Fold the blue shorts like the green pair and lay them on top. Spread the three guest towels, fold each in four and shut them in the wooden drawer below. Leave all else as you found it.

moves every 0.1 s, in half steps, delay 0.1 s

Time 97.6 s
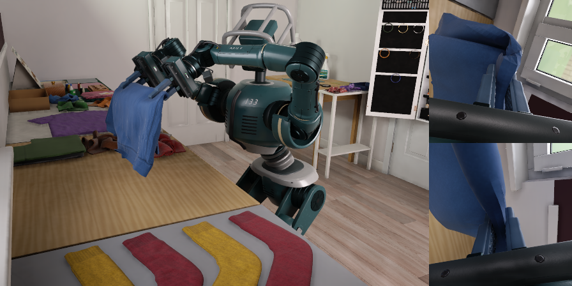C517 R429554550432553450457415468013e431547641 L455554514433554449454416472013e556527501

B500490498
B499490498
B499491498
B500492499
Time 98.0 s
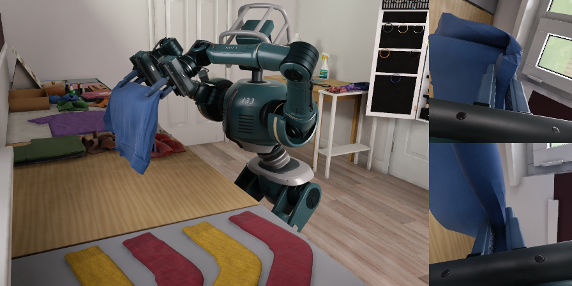C517 R426554554432553450457415468013e429547645 L452554518432554450454416472013e552527505

B500493499
B500495499
B500497499
hold
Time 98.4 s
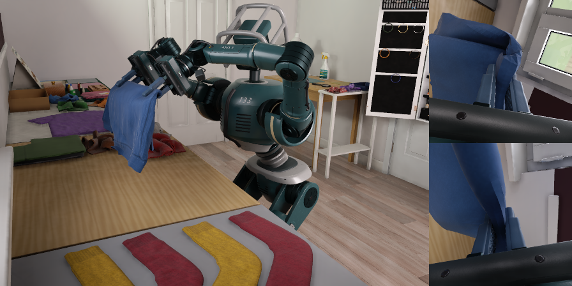C517 R424554557431553450457415468013e427547648 L450554521432554450453416472013e550527507

hold
B500499500
hold
hold
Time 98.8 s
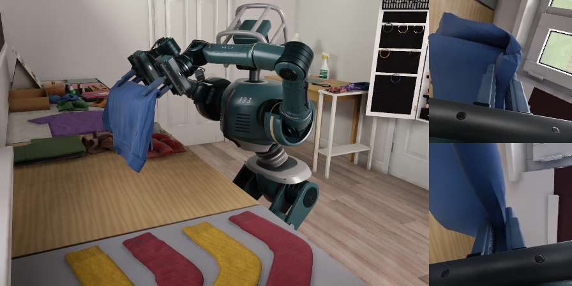C517 R424554557431553450457415468013e427547649 L449554521432554450454416472013e550527508

B500499500
B500498499
B500497499
B500497500
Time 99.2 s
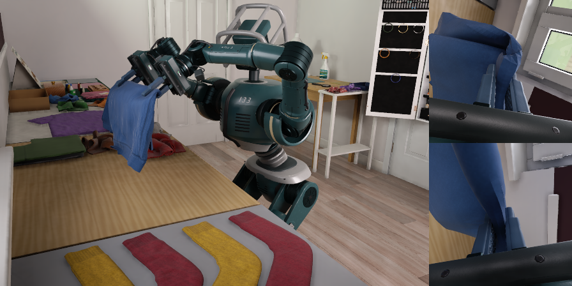C517 R423554558431553451457415468013e427547649 L449554522432554450454416472013e549527508

B500497500
B500497499
B500497499
B499497499
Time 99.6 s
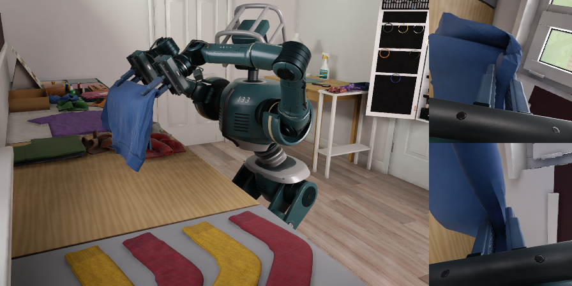C517 R422554559431553451457415468013e426547651 L448554523432554450453416473013e548527509

B499496499
B500496499
B500495499
B500495499
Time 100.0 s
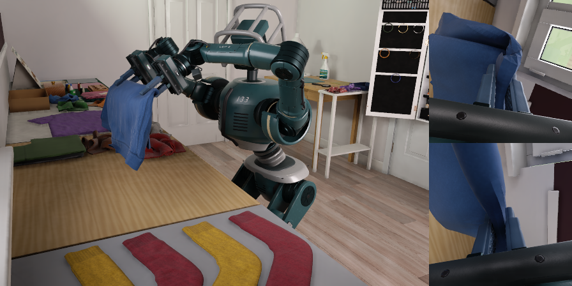C517 R421554561431553451457415469013e425547652 L447554525432554450453416473013e547527511

B500495499
B500495499
B500495499
B500495499
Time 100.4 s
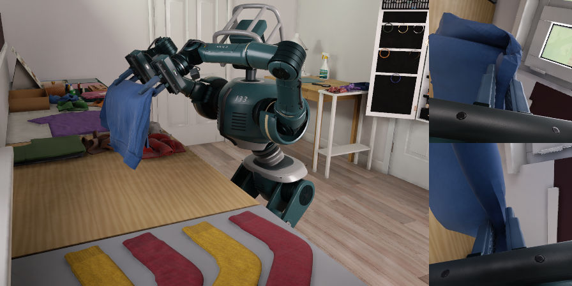C517 R420554563431553451457415469013e424547655 L446554527432554451453416473013e546527512

hold
hold
hold
hold
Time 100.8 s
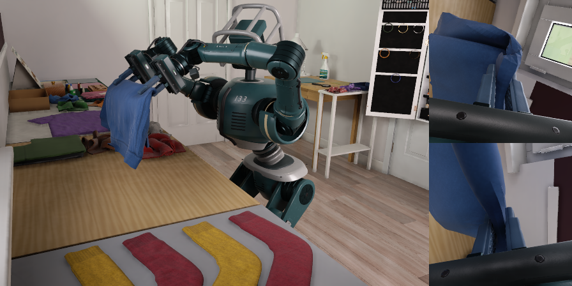C517 R420554564431553451457415469013e424547655 L445554528432554451453416473013e546527513

hold
hold
hold
hold
hold
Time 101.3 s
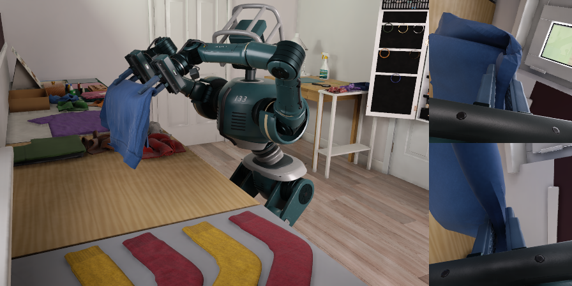C517 R420554564431553451457415469013e424547655 L445554528432554451453416473013e546527513

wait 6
R498500499
hold
hold
hold
B500502500
B500503501
L499500497 B500499500
B500498500
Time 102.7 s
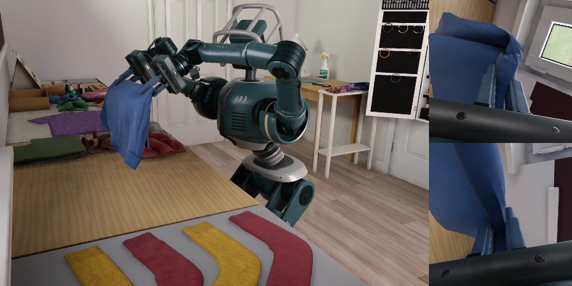C517 R420554563431553451457415469013e424547654 L446554527432554451453416473013e546527512

B500500500
hold
L498500499
hold
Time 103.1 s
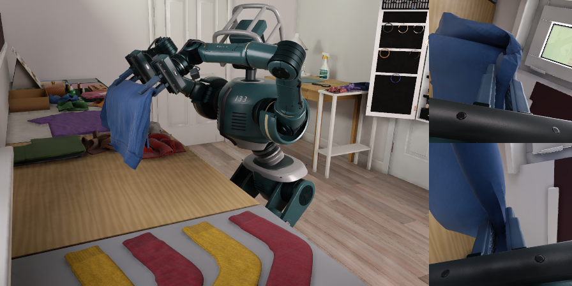C517 R420554563431553451457415469013e424547654 L446554527432554451453416473013e546527512

hold
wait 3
R498498499500500500500e503504499 Le502506501
Re504508498 Le502512504
Re506512499 L498498499e504516505
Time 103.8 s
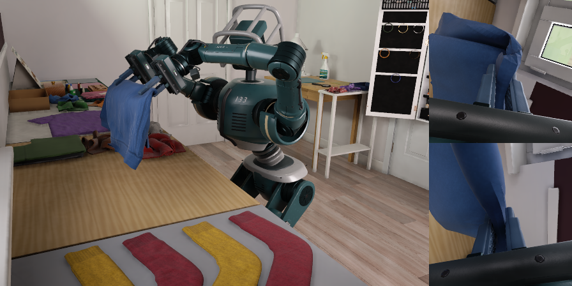C517 R420554563431553451457415468013e425548654 L446554527432554451453416473013e546528512

R497500501 L497500501
hold
hold
R500500500
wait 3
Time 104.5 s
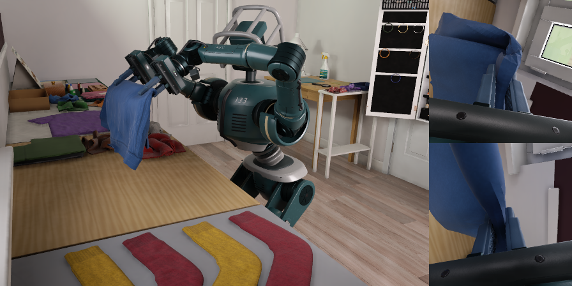C517 R420554563431553451457415468013e425548654 L446555527432554451453416473013e546528512

hold
B499501500
B491505497
B478512492
B467518488
B465520487
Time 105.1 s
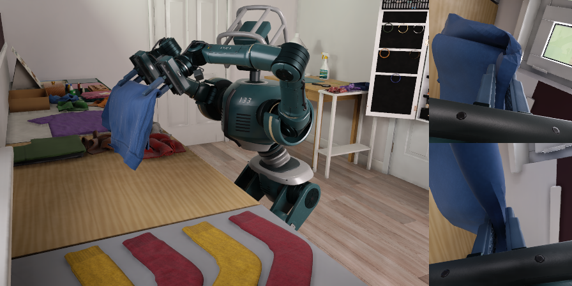C517 R426555565431554452456416469013e430548656 L451555529431554452453416474013e549528513

B471516490
B486508495
hold
hold
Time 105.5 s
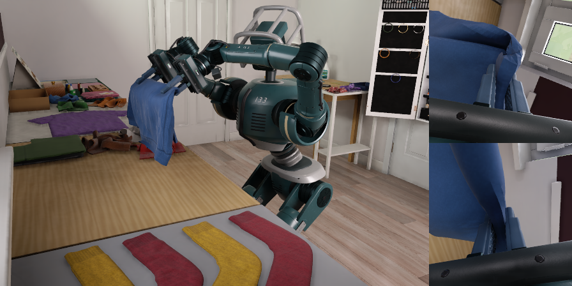C517 R437554570429553454456415470013e445548660 L461554533430554453452416475013e560528514

hold
hold
hold
hold
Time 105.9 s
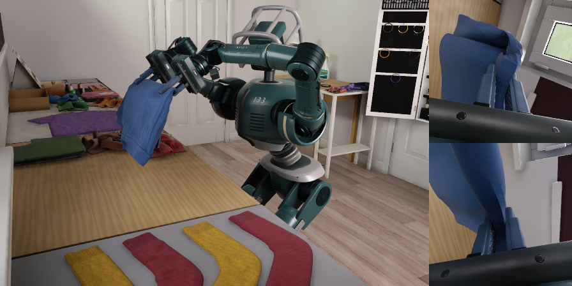C517 R436554569429553454456415470013e444548660 L460555532430554453452416475013e559528514

hold
hold
hold
hold
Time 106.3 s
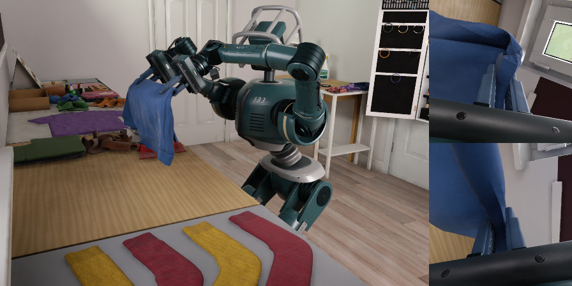C517 R436554569429553454456416470013e444548660 L460555532430554453452416475013e559528514

hold
hold
hold
hold
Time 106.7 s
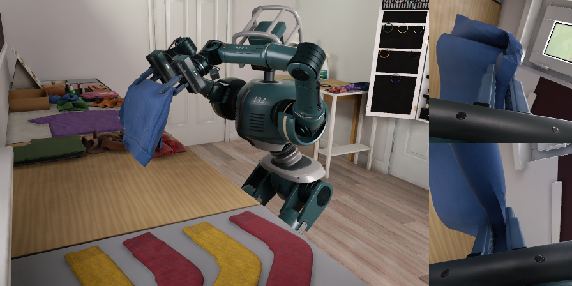C517 R436554569429553454456415470013e444548660 L460555532430554453452416475013e559528514

hold
hold
hold
hold
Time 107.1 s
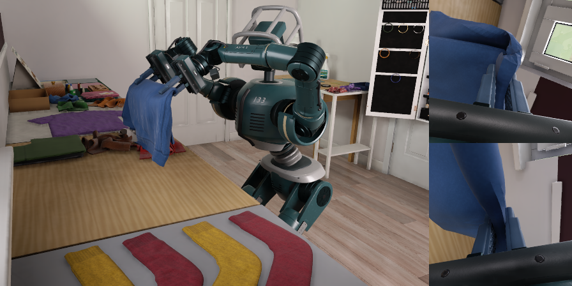C517 R436554569429553454456416470013e444548660 L460555532430554453452416475013e559528514

hold
hold
hold
hold
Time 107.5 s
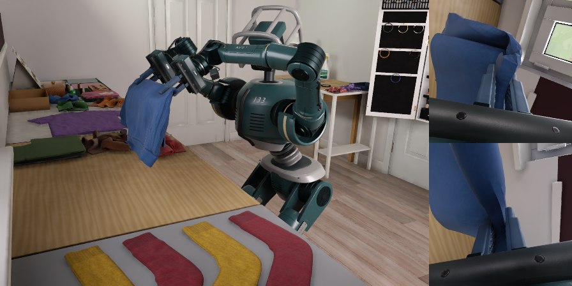C517 R436554569429553454456415470013e444548660 L460555532430554453452416475013e559528514

hold
hold
hold
hold
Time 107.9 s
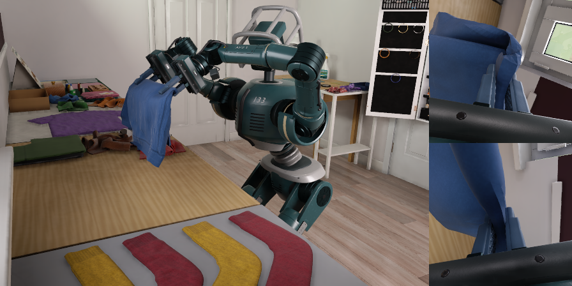C517 R436554569429553454456416470013e444548660 L460555532430554453452416475013e559528514

hold
hold
hold
hold
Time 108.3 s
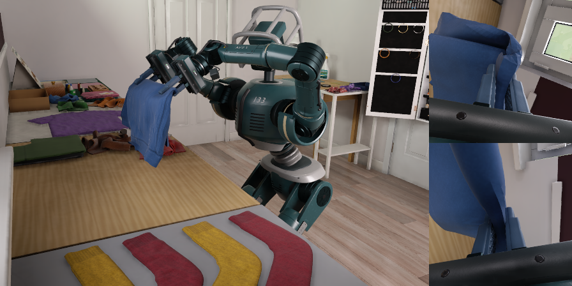C517 R436554569429553454456416470013e444548660 L460555532430554453452416475013e559528514

hold
hold
hold
hold
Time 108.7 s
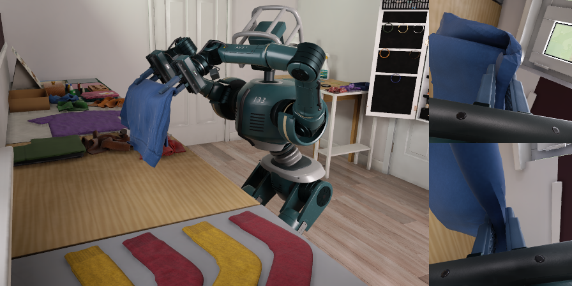C517 R436554569429553454456416470013e444548660 L460555532430554453452416475013e559528514

hold
hold
hold
hold
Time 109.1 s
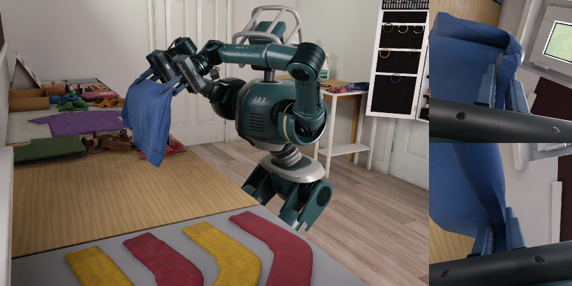C517 R436554569429553454456416470013e444548660 L460555532430554453452416475013e559528514

hold
hold
hold
hold
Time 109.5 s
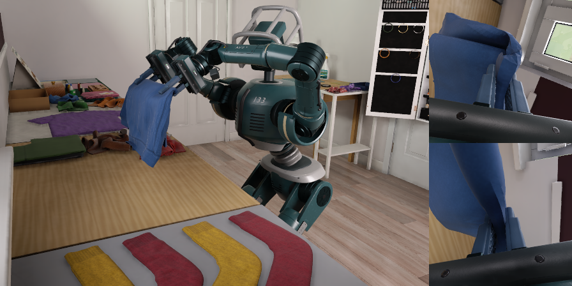C517 R436554569429553454456416470013e444548660 L460555532430554453452416475013e559528514

R500498500 L500498500
Re503506499 Le501508503
Re504512498 Le502516504
Re507516497 Le503522507
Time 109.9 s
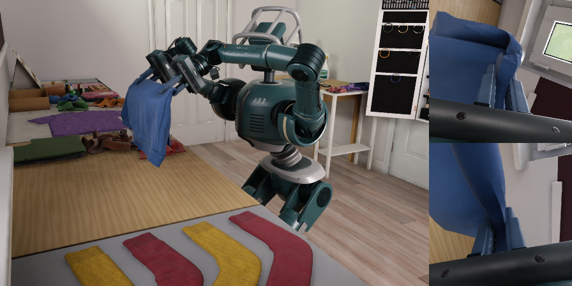C517 R436554569429554454456416470013e444549660 L460555532430554453452416475013e559529514

Re508516496 Le504524508
Re508520496 Le502526508
Re511520495 Le502528508
Re511522495 Le502530511
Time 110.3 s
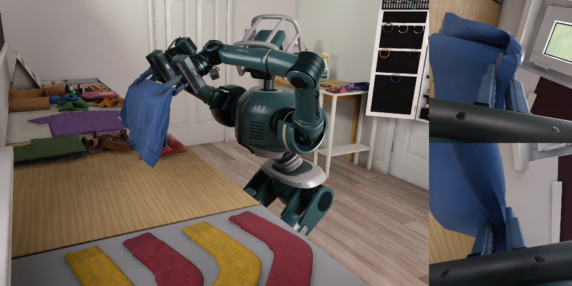C517 R436554569429554454456416470013e446553659 L460555532430554453452416475013e560534516

Re512522493 Le501530510
Re512522493 Le500530512
Re511522495 Le500528512
Re511518495 L500500500e499526509
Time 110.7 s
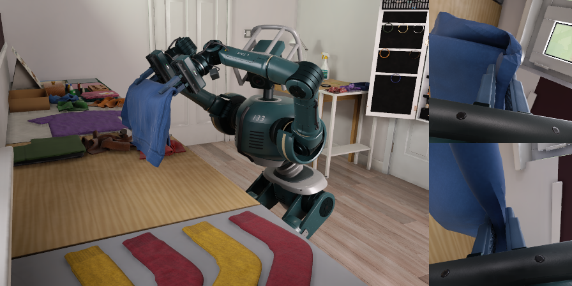C517 R436554569429554454456416470013e448557658 L460554533430554454452416475013e560541518

R500500500e508516496 Le497522508
Re505514496 Le498516506
hold
Re503504499 Le498506503
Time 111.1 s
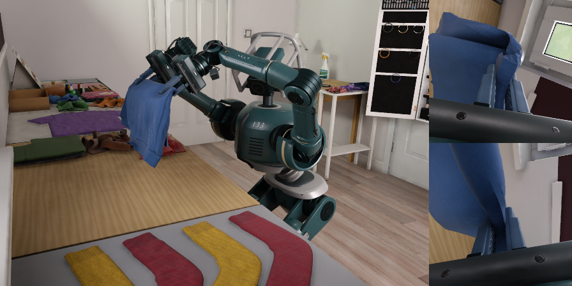C517 R436554569429553454456416470013e450561657 L460554533430554454452416475013e560546519

hold
hold
hold
hold
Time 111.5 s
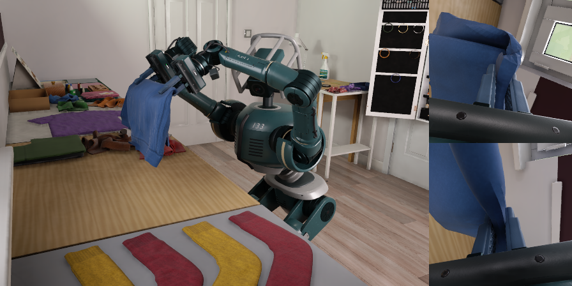C517 R436554569429553454456415470013e450562656 L460554533430554453452416475013e560547520

hold
hold
L501500498500500500500
hold
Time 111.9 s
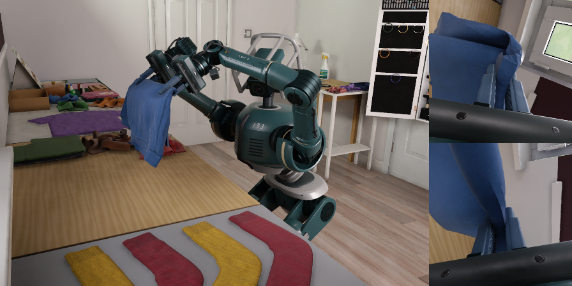C517 R436554569429553454456415470013e450562656 L460554533430554453452416475013e560547520

L500500500
hold
hold
hold
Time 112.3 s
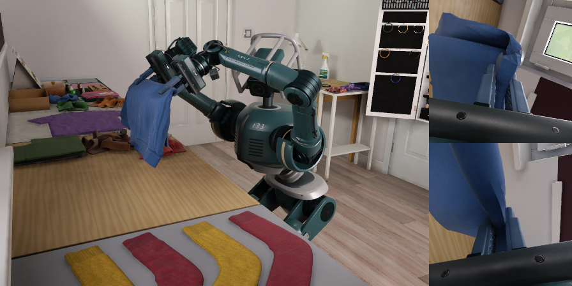C517 R436554569429553454456415470013e450562656 L460555532430554454452416475013e560547520

hold
hold
hold
hold
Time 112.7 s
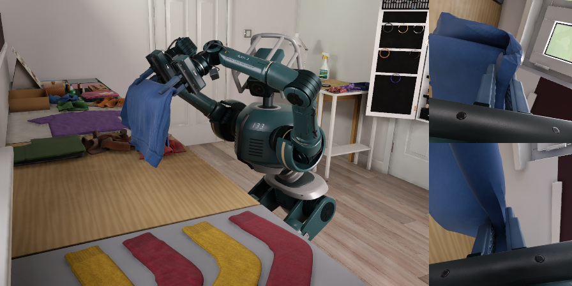C517 R436554569429553454456415470013e450562656 L460555532430554454452416475013e560547520

hold
hold
hold
hold
hold
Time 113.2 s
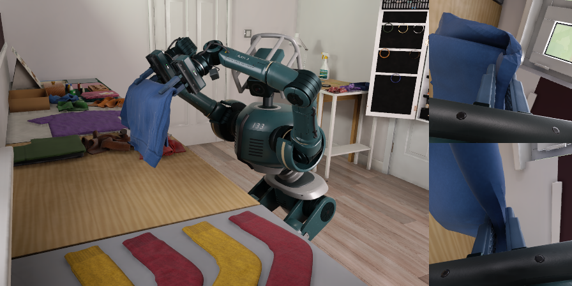C517 R436554569429553454456415470013e450562656 L460555532430554454452416475013e560547520

B500498500
B500496499
R499500502 B500492498
B500489498
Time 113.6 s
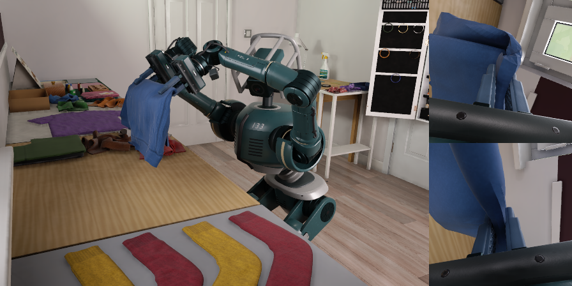C517 R435554570429553454456415470013e450562657 L459555533430554454452416475013e559547520

B499485498
B499482497
B499479496
B499476495
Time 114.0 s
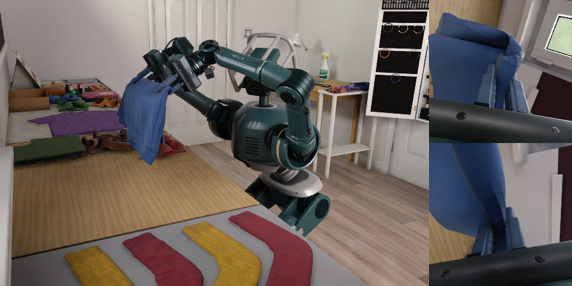C517 R432554576429553454456415471013e447562663 L455555539429554454452416475013e555547526

B498473495
B498471495
B498469494
B498466493
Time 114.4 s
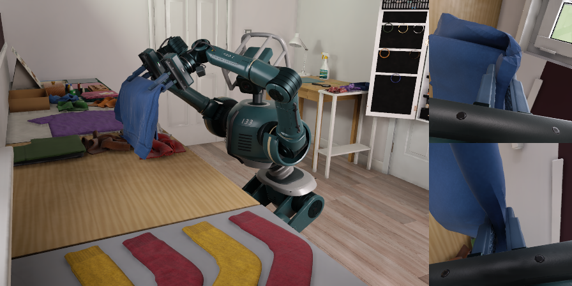C517 R425554588428553455455415471013e442562675 L448555551429554455452416476012e548547536

B498464493
B498463494
B498464494
B498463493
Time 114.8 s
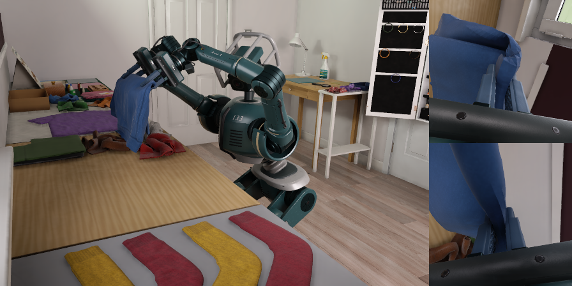C517 R417554605427553457454415472013e435562691 L439555567428554457451416477012e538547550

B498462492
B498462493
B497462493
B497462493
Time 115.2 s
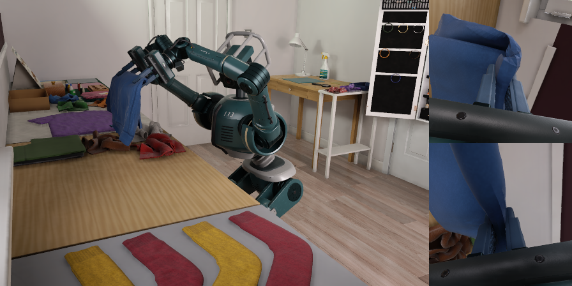C517 R408554622426553459454415473013e429562708 L430555584427554458451416478012e529547564

B498464493
B498465494
B498467494
B498468494
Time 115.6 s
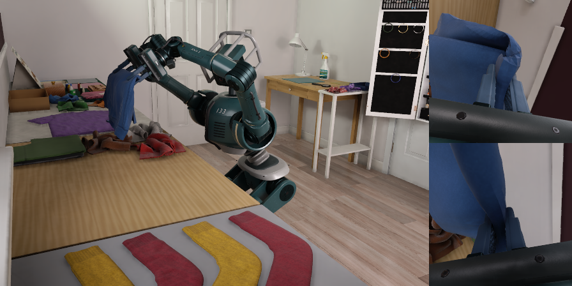C517 R400554639426553460453415474013e422562725 L421555601426554460450416479012e519547579

B499471494
B499473495
B499475495
B498478496
